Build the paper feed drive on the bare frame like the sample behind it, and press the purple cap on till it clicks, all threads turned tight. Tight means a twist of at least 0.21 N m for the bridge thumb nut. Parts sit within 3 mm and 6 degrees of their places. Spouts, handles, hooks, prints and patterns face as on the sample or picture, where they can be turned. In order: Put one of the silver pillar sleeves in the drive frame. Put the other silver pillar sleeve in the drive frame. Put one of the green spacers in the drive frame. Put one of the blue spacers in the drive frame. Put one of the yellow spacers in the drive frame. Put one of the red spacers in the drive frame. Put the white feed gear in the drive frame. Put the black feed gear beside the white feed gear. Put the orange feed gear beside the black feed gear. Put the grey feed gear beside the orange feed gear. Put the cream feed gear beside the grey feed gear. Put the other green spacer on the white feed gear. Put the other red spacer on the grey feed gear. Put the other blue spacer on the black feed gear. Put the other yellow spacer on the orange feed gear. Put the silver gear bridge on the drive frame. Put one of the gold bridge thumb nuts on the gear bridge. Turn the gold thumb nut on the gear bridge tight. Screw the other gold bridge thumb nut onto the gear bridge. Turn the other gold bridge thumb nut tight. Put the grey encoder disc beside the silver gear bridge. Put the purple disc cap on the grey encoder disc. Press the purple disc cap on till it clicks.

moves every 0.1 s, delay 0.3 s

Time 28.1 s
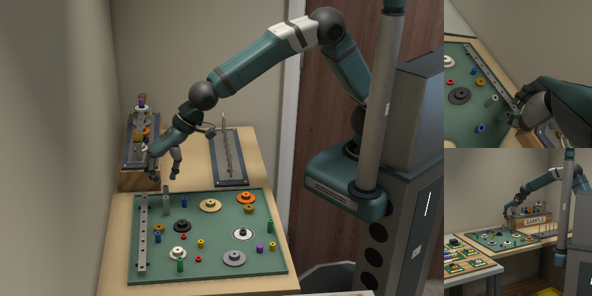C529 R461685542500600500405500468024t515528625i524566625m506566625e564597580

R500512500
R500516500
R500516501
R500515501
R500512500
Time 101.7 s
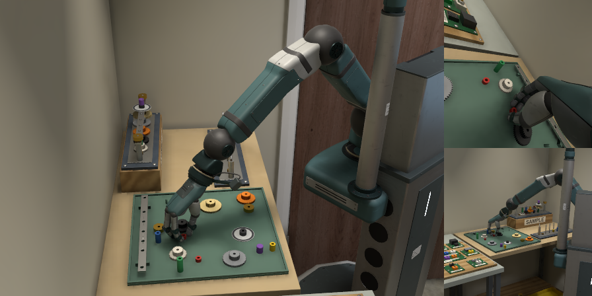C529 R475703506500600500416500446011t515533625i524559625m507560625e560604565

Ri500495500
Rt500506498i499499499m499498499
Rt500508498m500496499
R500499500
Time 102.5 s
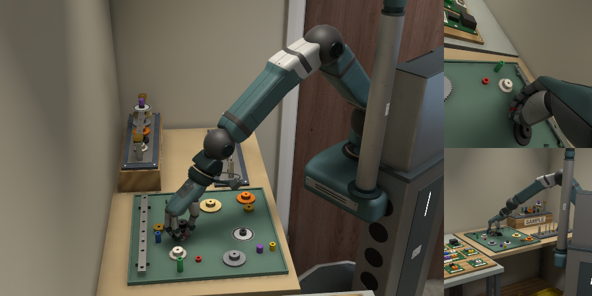C529 R475702506500600500416500446005t515536624i524556625m506557626e560604565

hold
hold
R501492502
R502484506500501500500t500505499
R505482518500502500500
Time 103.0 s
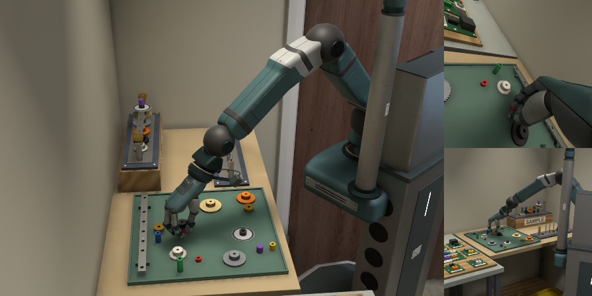C529 R475700506500600500416500446006t515536625i523556625m506557626e561603565

R509484530500504500500t499506498
R513488541500505500500
R514490547500507500500
R515492550500507500500i500497499m500496498
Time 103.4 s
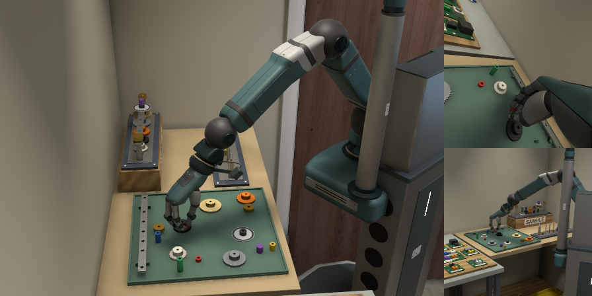C529 R475695509500600500415500447006t515536625i523556625m506557626e564600568

R515493551501508499500
R514492552501508499500
R514492552501509500500
R515492552500509500500
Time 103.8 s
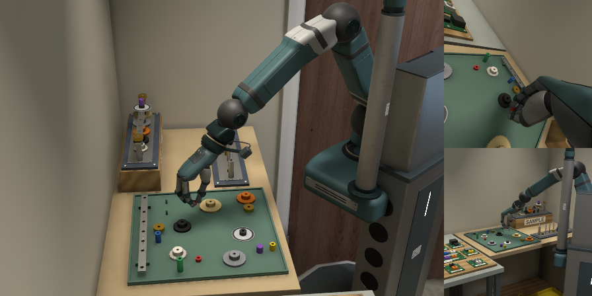C529 R481691525499600499411499454005t515536624i524556625m506557626e574592578

R515492552501510499500
R514492552501510499500
R514492553501511500500
R514492553501511500500
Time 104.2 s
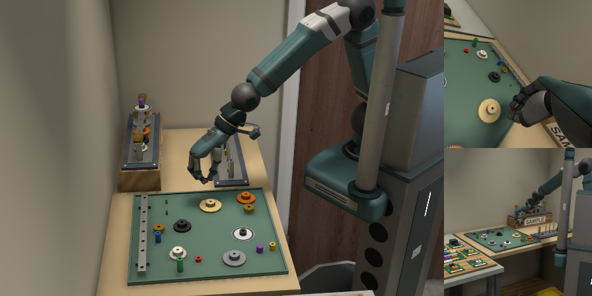C529 R488687549499600499406499467005t515536625i524556625m507557625e585587587

R514492553501512499500
R514493553500513499500
R514493552500513500500
R512494545501511500500
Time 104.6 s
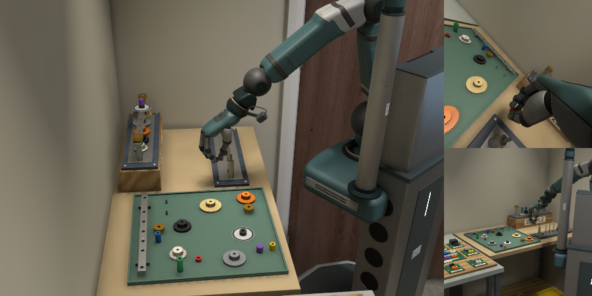C529 R495684570499600500402499482005t515536625i524556625m507557625e597585592

R509498535501508500500
R505505523501505499500
R503509513
R501508506
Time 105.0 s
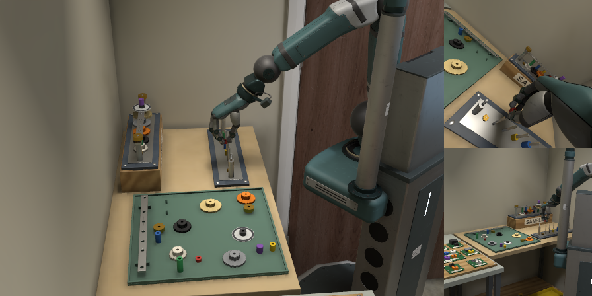C529 R501681589499600499400499500005t515536625i524556625m507557625e606585594

R500503502
hold
hold
R500501501
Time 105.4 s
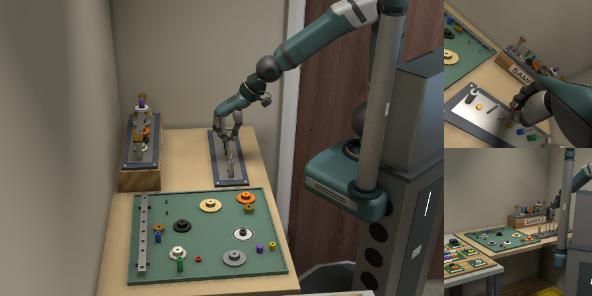C529 R503684595500600500400500504005t515536625i524556625m507557625e606585594

R501503501500501501500
R501504501
R501504500500500500500
R500504500
R500504500
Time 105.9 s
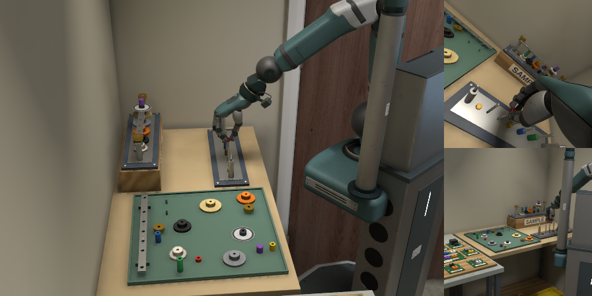C529 R503684595500600500400500505005t515536625i524556625m507557625e606585594

hold
hold
hold
R500508500
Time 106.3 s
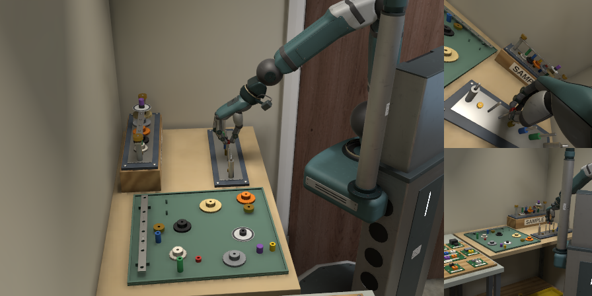C529 R503686595500600500400500505005t515536625i524556625m507557625e605585594

R500517500
R500525500
R500530500
R500526500
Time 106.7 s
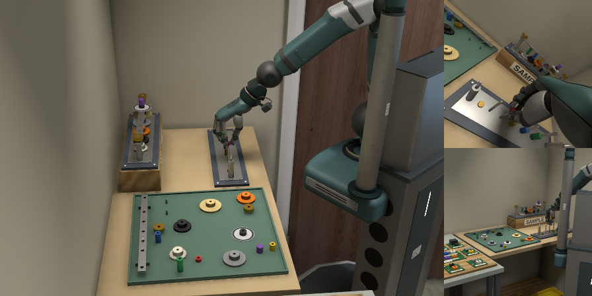C529 R503689595500600500400500505005t515536625i524556625m507557625e604585594

R500519500t500504499i499499500
R500509500t500502500i500499500m500499500
R500503500t500499500i500501500m500501500
Rt500497500i500503500m500504500
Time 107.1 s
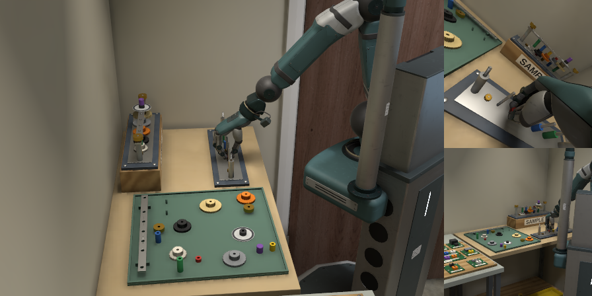C529 R503700595500600500400500505005t515536625i524556625m507557625e595585595

Rt500495500i500506500m500505500
Rt500494500i500507500m500506500
Ri500505500
Rt500496499i500502500
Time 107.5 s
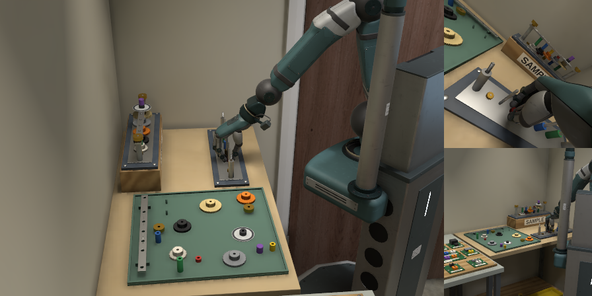C529 R503701595500600500400500505009t515534625i524558625m507559626e593585595

Rm500500499
Rt500500499m500499500
Rt500501500
hold
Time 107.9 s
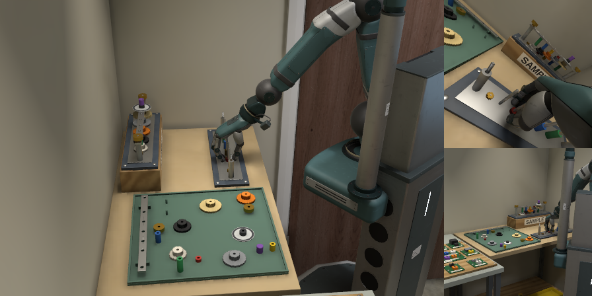C529 R503701595500600500400500505020t515529624i524563625m507564626e593585595

Rt500502501
R500499500
R500491500
R500480500
R501466500
R500458499t500494500i500506501m500506500
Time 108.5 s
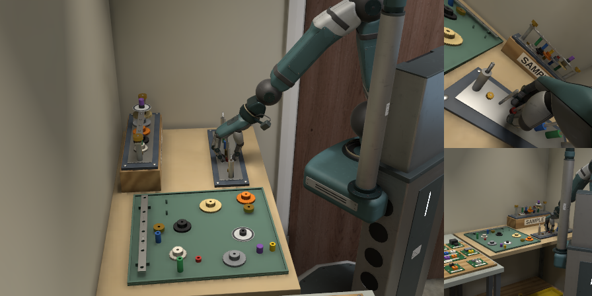C529 R503701595500600500400500505018t515530625i524563625m507563626e593585595

R496464492500498500500t500492500i500508501m500508500
R491476483500495500500
R483490469500492499500i500504500
R478499458500489500500
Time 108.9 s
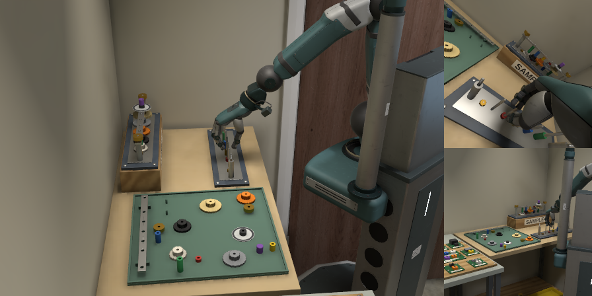C529 R503688595499600500400499505019t515530625i524564625m507564626e604585594

R476505450500488500500
R477506447499488500500
R479506445499488500500
R481506443499488500500
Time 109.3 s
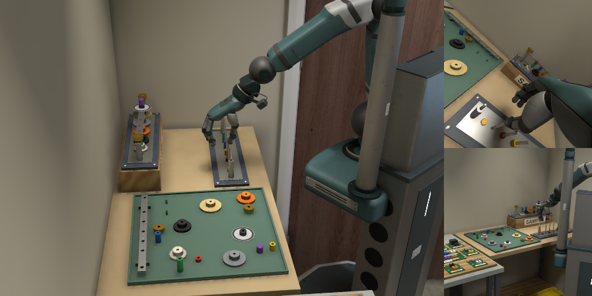C529 R496682584500600500400500493033t515523625i524571626m507571626e601585594

R484506442499489501500
R487506442499489501500
R489506441499489501500
R490507441499490500500
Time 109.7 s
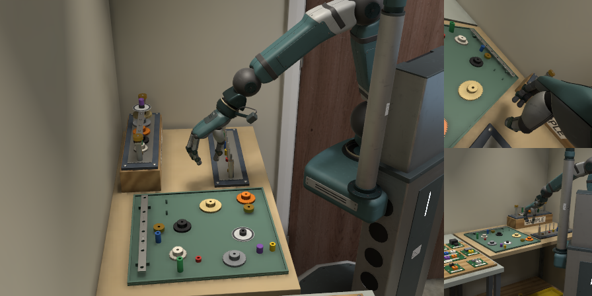C529 R487684562501600501403501476033t515523625i524571626m507571626e588587590

R490507441499490500500
R491507441500490500500
R491507442499491501500
R490507442499492501500
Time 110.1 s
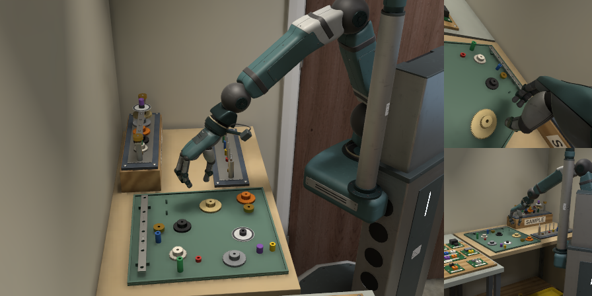C529 R481687538500600500408500461033t515523625i524571626m507571626e577590582

R490507442499492500500
R491507443499492500500
R492507449499494501500
R493507457499495501500
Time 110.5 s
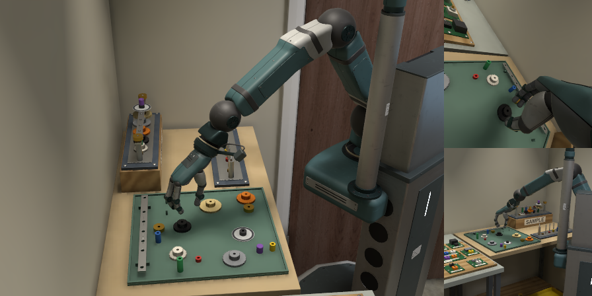C529 R477689518500600500413500451033t515523625i524571626m507571626e567597572

R496511473
R499513486
R500509496500499500500
R500503499
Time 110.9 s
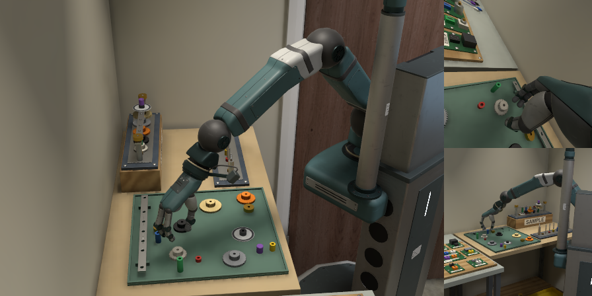C529 R472692494500600500419500441033t515523625i524571626m507571626e560606561

hold
hold
R501505499
R500510499499500500500
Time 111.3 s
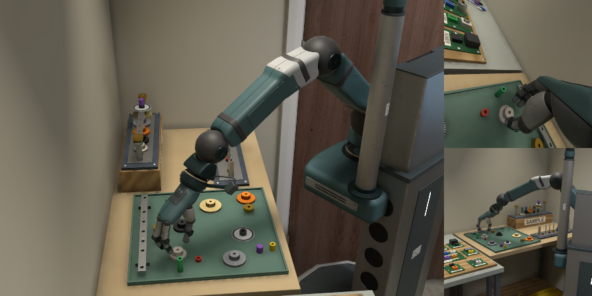C529 R472696490500600501420501440033t515523625i524571626m507571626e558609559

R500512500
R500510500
R500506500
R500502500500500500500
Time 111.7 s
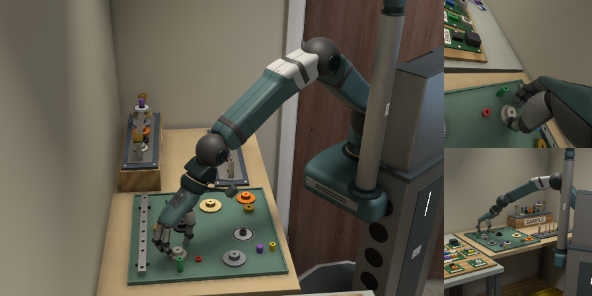C529 R472699490500600500420500440033t515523625i524571626m507571626e557609558

hold
Rt500507500i500493500m500494500
hold
Rt500507500i500493500m500494500
Rt500506500i500493500m500494500
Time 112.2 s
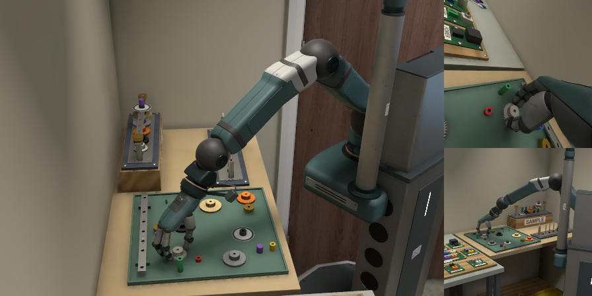C529 R472701490500600500420500440033t515523625i524571626m507571626e557610558

Rt500505500i500493500m500494500
Rt500501500i500495500m500497500
Rt500505498i499498498m500498498
Rt501510497i499497498m500497498
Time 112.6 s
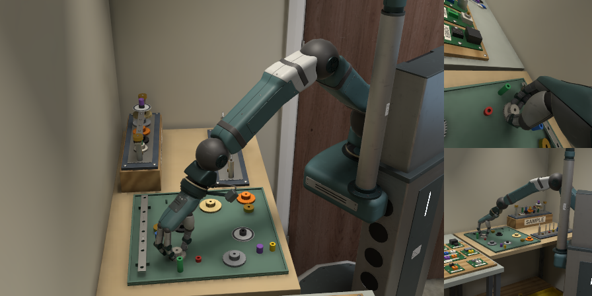C529 R472701490500600500420500440019t515530625i524564626m507564626e557610558

Rt501514496i499496498m500496498
Rt501512496
Ri499494499m499495498
Rt501511497m499494497
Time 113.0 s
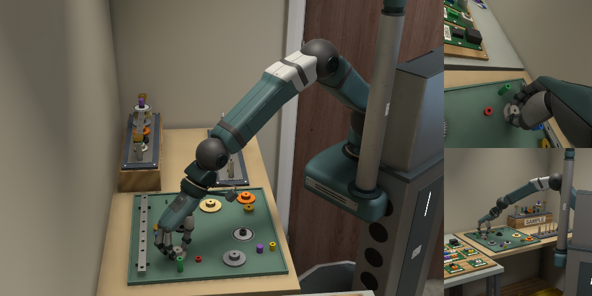C529 R472701490500600500420500440017t515530625i524561625m507563625e557610558

Rt501507498i499496499m499495498
hold
Rm500496499
R501496501
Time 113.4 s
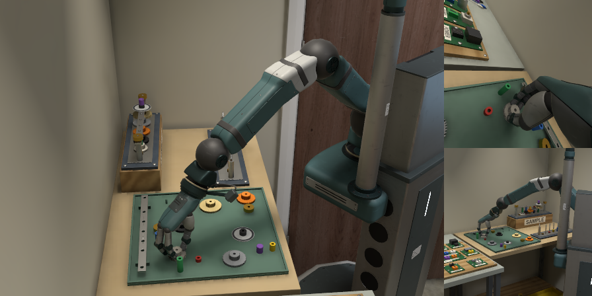C529 R472701490500600500420500440015t515532624i524561626m506563625e557610558

R501488502
R503480509500501500500
R506475520500502500500
R510476532500503500500
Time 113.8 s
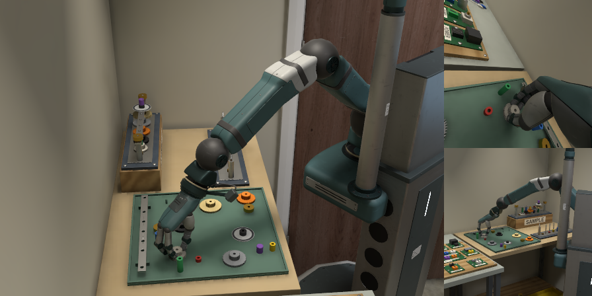C529 R472701490500600500420500440016t515531624i524561626m506563626e557610558

R513483542500505500500
R515489548500506500500
R515491550500506500500t501510498i499495498m500495498
R515491550501506500500t501511497
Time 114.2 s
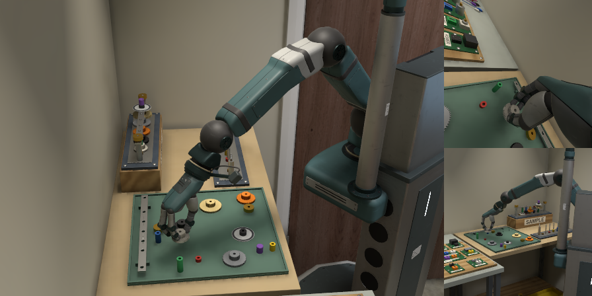C529 R474692495500600500419500442016t515531624i524561626m506563626e562603564

R515492551501507499500
R515492551500508499500
R515492552500508499500
R515491552501508500500
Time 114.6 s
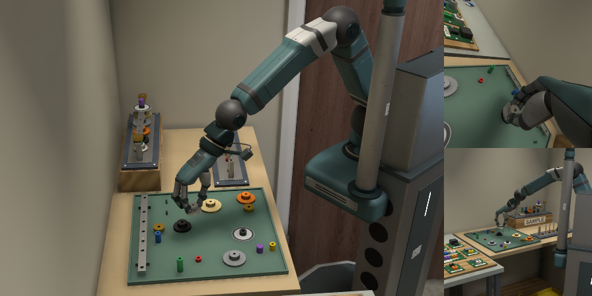C529 R480688515499600499414499449016t515531624i524561625m506563626e572594575

R514491552501509500500
R514491552501509499500
R514491552501510499500
R515491552500511500500
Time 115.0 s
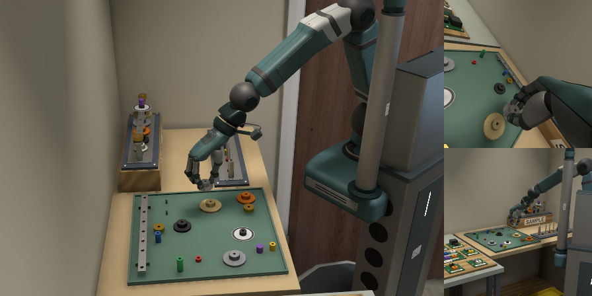C529 R488684539499600499408499461016t515531624i524561625m506563625e584588585

R515491552500511500500
R514491552501511499500
R514492552501512499500
R513496547501511500500
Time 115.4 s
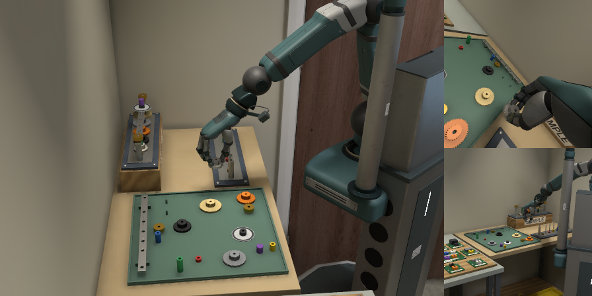C529 R495680560499600499403499474016t515531624i524561625m506563625e597585592

R510503538501509500500
R506509526501506499500
R502514515
R501512507500501500500t500507498i499496499m500496498
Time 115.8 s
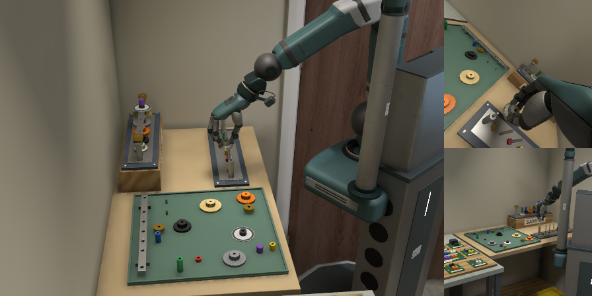C529 R502677580499600499400499491015t515531624i524561625m506563625e609585594

R500506503500501500500
hold
Rt501508498
hold
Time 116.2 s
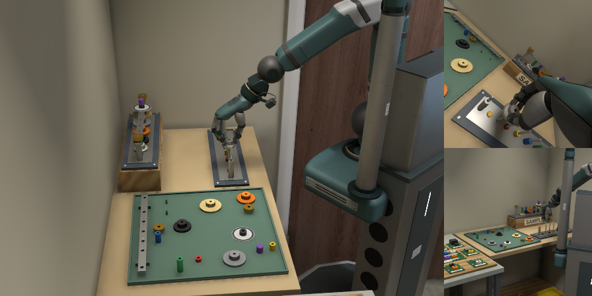C529 R503682586500600500400500496016t515531624i524561625m506563625e608585594

R500501500
R500503500
R501504500
R501504500
R500504500
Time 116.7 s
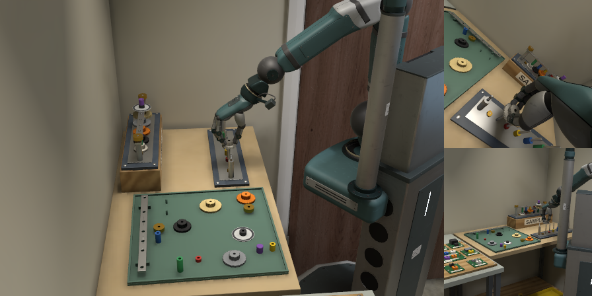C529 R503682587500600500400500497016t515531624i524561625m507563625e608585594

R500504500
R500503500
hold
hold
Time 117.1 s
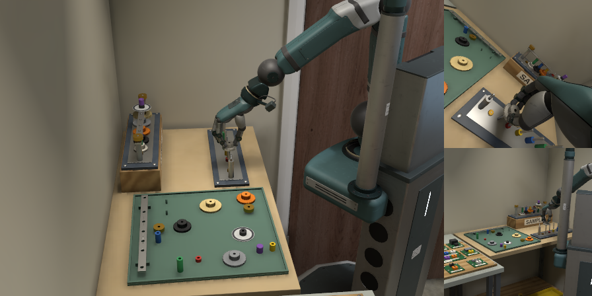C529 R503684587500600500400500497016t515531624i524561625m507563625e607585594

hold
R500508500
R500517500
R500525500
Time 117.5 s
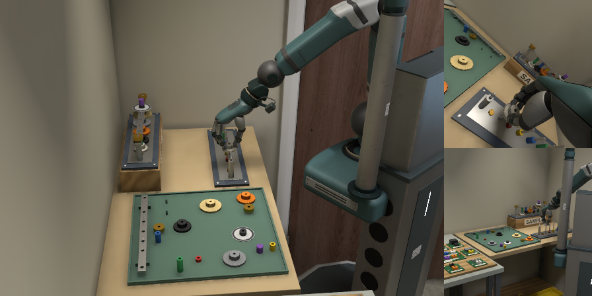C529 R503685587500600500400500497016t515531624i524561625m507563625e606585594

R500529500
R500526500
R500519500t501506498i500497499m500497499
R501510500t500502500i500499500m500499500
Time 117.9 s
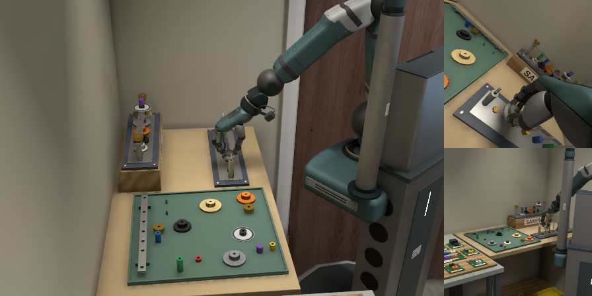C529 R504693587500600500400500497016t515531624i524561625m507563625e602585594

Rt500499500i500501500m500501500
Rt500497500i500504500m500503500
Rt500495500i500506500m500505500
Rt500493500i500509500m500508500
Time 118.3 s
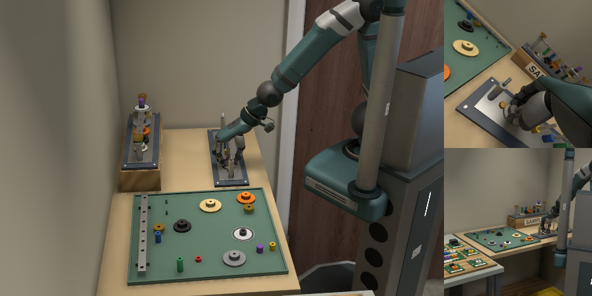C529 R503700587500600500400500497017t515530624i524561625m507563625e595585594

Rt500495500m500505500
Rt500498500i500504500
hold
Ri500499500
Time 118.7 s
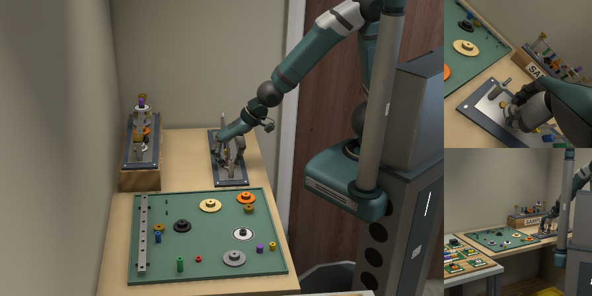C529 R504700587500600500400500497029t515524624i524569625m507569625e595585594

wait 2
R500491500
R500482499
R500474497500499500500
R501471492500497500500t500499500i500501500m500501500
R501478479500494500500
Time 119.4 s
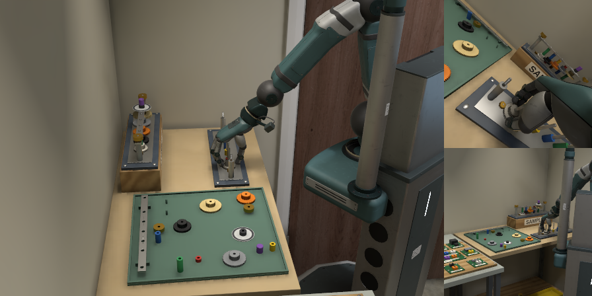C529 R503699587500600500400500497032t515523624i524570625m507570625e596585594

R501489465500490500500
R501497454500487500500
R500498448500486500500
R495499445499487500500
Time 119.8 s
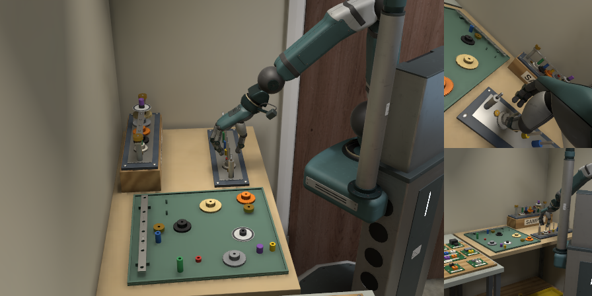C529 R504688582500600500400500492033t515523624i524571625m507571625e604585594

R488500445499488500500
R481500448499490500500
R476500450499491500500
R471500452499493500500
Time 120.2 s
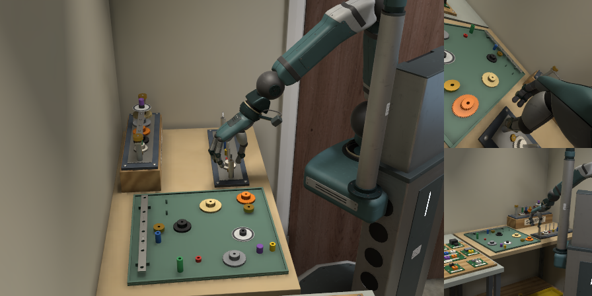C529 R503687563500600500404500473033t515523624i524571625m507571625e600585593

R469501454499494500500
R468500455499494500500
R469500456500495500500
R470501458499495501500
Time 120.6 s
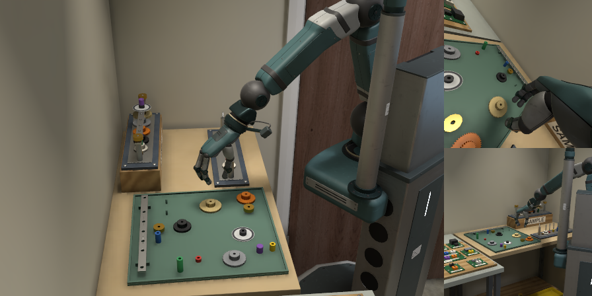C529 R492686543500600500408500461034t515523624i524571625m507571625e587587586

R473503462499496501500
R481512472
R488521483499499501500
R495522492
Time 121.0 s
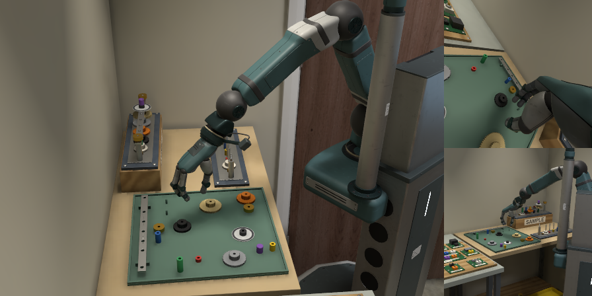C529 R479686525500600501411501454034t515523624i524571625m507571625e572593577

R499518498
R500511500500500500500
hold
hold
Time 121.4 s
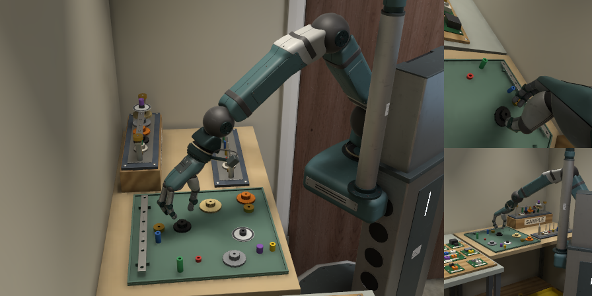C529 R473693516500600500412500452034t515523624i524571625m507571625e564599571

hold
hold
R500505500
R500510500
